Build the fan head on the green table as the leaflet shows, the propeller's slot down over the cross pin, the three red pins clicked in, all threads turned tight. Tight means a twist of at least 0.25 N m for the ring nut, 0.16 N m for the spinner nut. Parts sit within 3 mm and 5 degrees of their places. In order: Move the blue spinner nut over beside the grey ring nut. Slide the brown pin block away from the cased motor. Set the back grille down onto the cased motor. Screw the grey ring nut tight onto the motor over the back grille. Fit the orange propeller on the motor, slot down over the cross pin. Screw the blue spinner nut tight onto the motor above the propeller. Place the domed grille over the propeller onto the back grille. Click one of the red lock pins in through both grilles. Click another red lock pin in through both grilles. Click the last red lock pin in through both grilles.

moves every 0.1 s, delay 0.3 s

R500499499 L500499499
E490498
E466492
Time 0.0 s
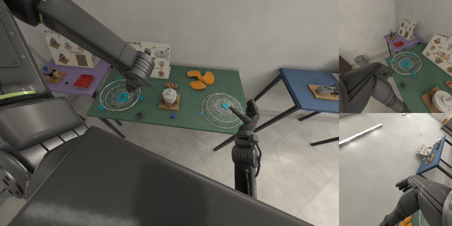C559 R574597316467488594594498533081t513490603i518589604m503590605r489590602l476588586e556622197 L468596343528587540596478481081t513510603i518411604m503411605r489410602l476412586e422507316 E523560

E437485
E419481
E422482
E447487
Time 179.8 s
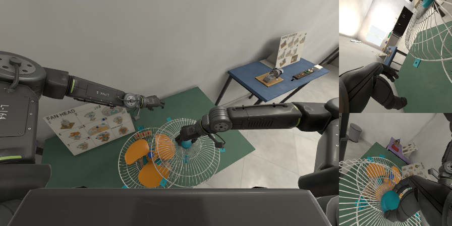C554 R515626298500600502400500494043t512510605i520565605m505565606r492535548l482534543e609558286 L482630353511592537404520479046t513490604i520432605m505431605r492466555l482467550e409542304 E500554

R427498488502500501500
R430498490504499501500
R444506492e443517517
R461516495504499501500t503531492m500482494r500501499l500501499e459517508
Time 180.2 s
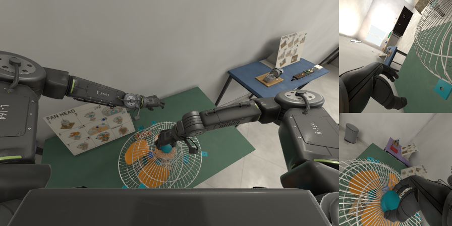C554 R492627294500600502400500494043t512510605i520565605m505565606r492535548l482534543e591566300 L482630353511592537404520479046t513490604i520432605m505431605r492466555l482467550e409542304 E500554

R479525497
R492529498502500500500
R499522499
R501513498
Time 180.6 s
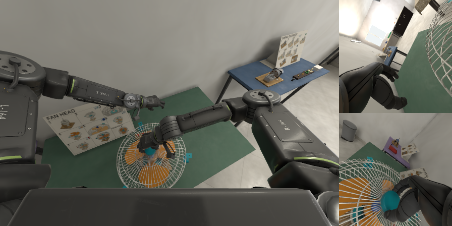C554 R476629292500600505400500493043t512510605i520565605m505565606r492535547l482535543e572572307 L482630352511592537404520479046t513490604i520432605m505431605r492466555l482467550e409542304 E500554

hold
R500501499
hold
hold
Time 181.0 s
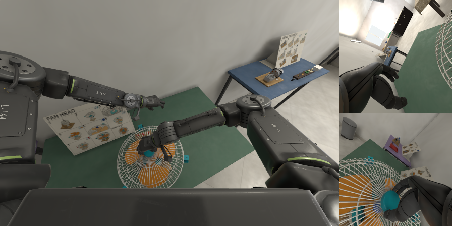C554 R474636292500600506400500493043t513510605i520565605m506565606r492535547l482535542e569577306 L482630353511592537404520479046t513490604i520432605m505431605r492466555l482467550e409542304 E500554

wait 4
R502499499
hold
hold
hold
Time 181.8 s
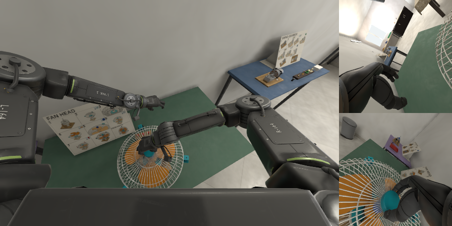C554 R474636292500600506400500493043t513510605i520565605m506565606r492535547l482535542e569577306 L482630353511592537404520479046t513490604i520432605m505431605r492466555l482467550e409542304 E500554

hold
R501503498499500501500
R501507497
R501510498
R500510498
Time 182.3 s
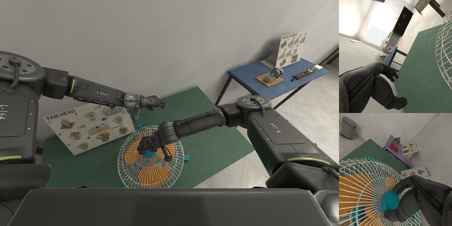C554 R474636292500600506400500493043t513510605i520565605m506565606r492535547l482535542e569577306 L482630353511592537404520479046t513490604i520432605m505431605r492466555l482467550e409542304 E500554

R500507499
hold
hold
hold
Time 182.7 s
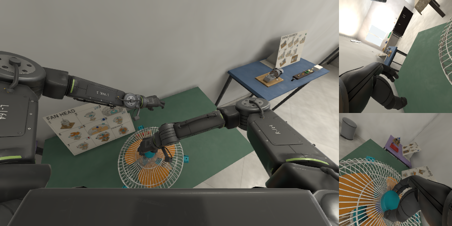C554 R474640292499600505400499493043t513510605i520565605m506565606r492535547l482535542e569579305 L482630353511592537404520479046t513490604i520432605m505431605r492466555l482467550e409542304 E500554

hold
Li500499500m500501500
Lt500505501i498494501m500509498
Lt500512501i496486501m499525483
Lt500517500i495482499m500530467
Lt500516498i495486497m501522463
Li496493498m501509474
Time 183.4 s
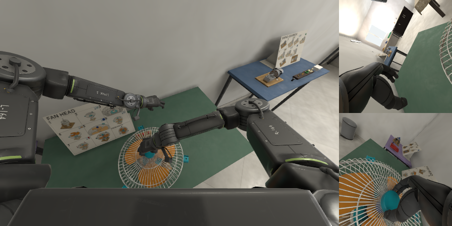C554 R474640292499600505400499493043t513510605i520565605m506565606r492535547l482535542e569580305 L482630353511592537404520479048t513493605i519428606m505436604r492466555l482467550e409542304 E500554

Lm500501489
Lm500500495
Lm500500498
hold
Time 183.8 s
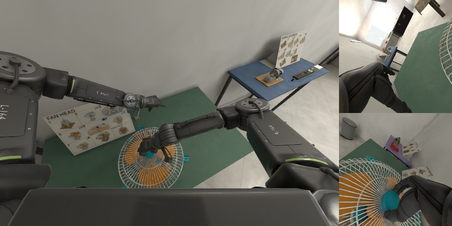C554 R474640292499600505400499493043t513510605i520565605m506565606r492535547l482535542e569580305 L482630353511592537404520479059t513510603i514412604m505463565r492466555l482467550e409542304 E500554

hold
R501501499499500500500t501516498i499493499m499490498 L488509498500503502500t500495501i500510501
Rt501500500i500499500m500499500 L474519498500506504500t500489501i500516501
Rt500499500i500501500m500501500 L459529499501508506500t500486501i500516501
R500501499499500500500t500498500i500501500m501501500 L449535500502509508500t500487500i500513500
Rt500499500i500502500m500502500 L443538500502510509500t500488500
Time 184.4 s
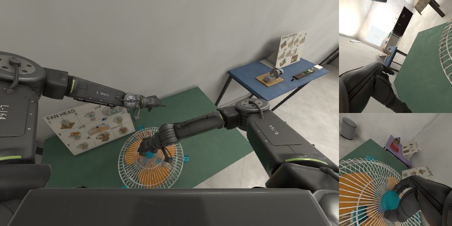C554 R474640292499600505400499493043t513509605i520565605m506565606r492535547l482535542e569580305 L481630353511592536404520479059t513510603i513413604m505463562r492466555l482467550e408543304 E500554

R501498499499500500500t500498500i500503500m500503500 L441539499501511510500t500488500i500505500
R501489499500500500500t500494500i500509500m500510500r500500502l500499503 L441539498501511510500t500494500i500505500
R504478499502501501500m500511499r500499503 L443540496500511509500t500497500
R517473504504502503500t500497500m500506499r500499506l500498505 L445541492499512507500t500498500
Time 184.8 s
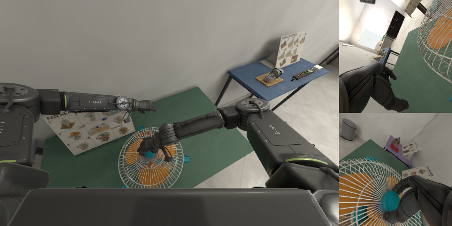C554 R474640292499600504400499493048t513506605i520567606m506567606r492535547l482535542e569580305 L467640353508593537401513489034t513494604i513432605m505463562r492466555l482467550e397558296 E500554

R533474510507504506500l500499503 L448543488499513505500t500497500i500504500
R548482516509506508500t500501500 L455547482498514503500t501484497i501516497m500500498r500500498l500500499
R558490520510507508500t500501500r500500502l500500501 L465550476498515501500t500497500i500503500m501500500r500501500l500501500
R563499522509507507500t500501500r500500502l501500501 L482553471498516501500t499502500i499496500m500500501r500500501
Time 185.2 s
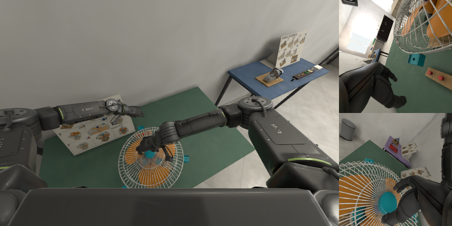C554 R476635292498600506400498494062t513501605i520575606m506577605r492534550l482534546e572578305 L449654353503593536400503502025t513487604i513436605m505463562r492466555l482467550e392571287 E500554

R564505523509507506500e564486460 L499552467498517500500t499507501m500500501r500500501l500500501
R563509524508508505500l500500501 L514546469499515501500
R563512525507508503500r500500501l500500501 L522537473500513501500
R562514526506508501500l500500501 L519524482
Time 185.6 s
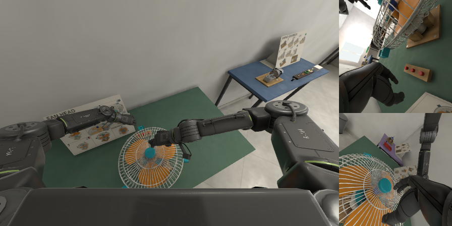C554 R491631299490598516401490500061t513502605i520576606m506576605r492534554l482533548e592575297 L436669346507594533402501518015t513481604i513442605m506463562r492467555l482467550e393582283 E500554

R561516526505508499500l500500501
R560516527504509498500
R559516528503509497500
R559516528502509496500
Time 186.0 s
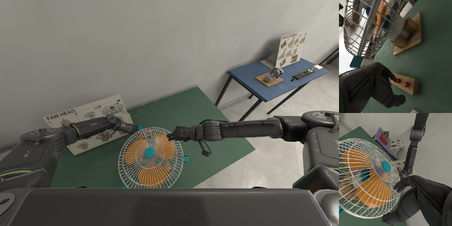C554 R511634307488596525401485508061t513503605i520576606m506576605r492534555l482533549e608570284 L441683338511594531405501533022t512485604i512437605m505463562r492466556l482467550e398590283 E500554

R558515528502509496500
R553514525502508496500
R545511521502507497500
R530507514502505498500
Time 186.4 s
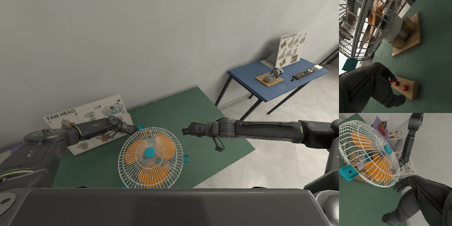C554 R530640316492595529402487516061t513503605i520576606m506576605r492534555l482533550e616565275 L442684337511594531406500534022t512485604i512437605m505463562r492466556l482467550e399591283 E500554

hold
hold
R502500500
hold
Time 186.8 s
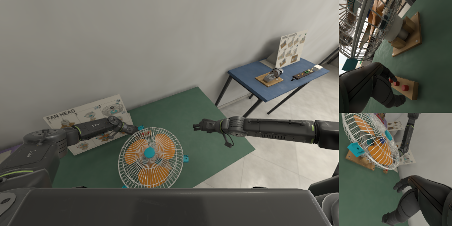C554 R545644324498595531403490524061t513503605i520576606m506576605r492534555l482533550e619561272 L442684337511594531406500534022t512485604i512437605m505463562r492466556l482467550e399591283 E500554

hold
hold
hold
R499500499
R498500499 L501499499
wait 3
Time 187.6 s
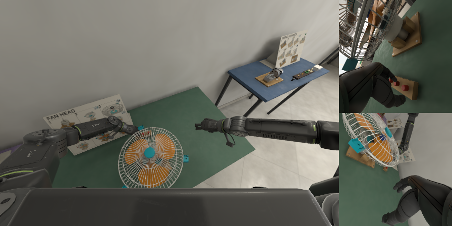C554 R547644325499595532404490525061t513503605i520576606m506576605r492534555l482533550e619561271 L442684337511594531406500534022t512485604i512437605m505463562r492466556l482467550e399591283 E500554

L500509499499501500500t500497500i500502500
L500517498t500495500i500504500
L500517498
Lt500496500i500504500
